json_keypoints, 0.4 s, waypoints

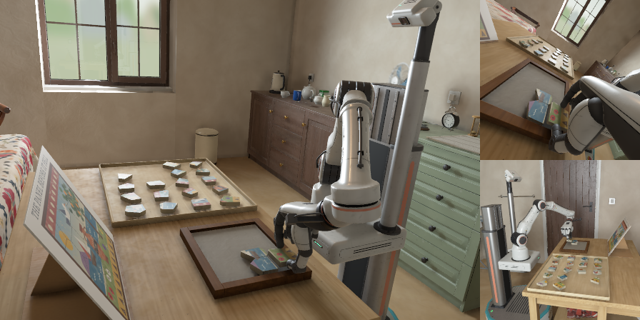R 455 312 40, 5 -20 -98, -14 -97 19, 30, tips 22 32 159, 23 101 161, 9 64 89, -14 61 79, -31 59 72. Base. Camera 931 988 529, -42 -86 -30, -90 43 7
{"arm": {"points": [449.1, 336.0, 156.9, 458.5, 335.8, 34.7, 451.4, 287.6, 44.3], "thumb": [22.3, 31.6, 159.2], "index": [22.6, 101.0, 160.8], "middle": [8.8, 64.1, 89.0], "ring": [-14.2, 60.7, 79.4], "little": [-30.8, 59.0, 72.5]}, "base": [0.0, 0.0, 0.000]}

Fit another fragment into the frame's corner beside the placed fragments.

{"arm": {"points": [451.6, 335.6, 149.8, 460.5, 328.5, 29.0, 455.6, 294.9, 35.6], "thumb": [22.4, 37.3, 157.9], "index": [23.5, 94.6, 158.5], "middle": [8.9, 63.5, 89.3], "ring": [-14.4, 61.2, 78.7], "little": [-30.0, 58.7, 73.1]}, "base": [-0.1, -0.2, 0.000]}
